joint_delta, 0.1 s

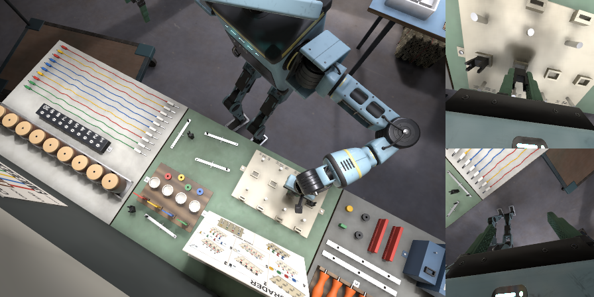R joints 145 67 -84 115 -61 115 -125, 362 -338 381, 0 0 -100, 0 -100 0, 110. L joints 118 101 -110 119 81 -77 39, 314 518 62, 1 2 -100, 33 -94 -1, 24. Torso joints 440. Base. Camera 627 446 1107, -20 -23 -95, -76 66 0

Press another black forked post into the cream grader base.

R499500500500500500500500 L491504491507485524502477 B500500500
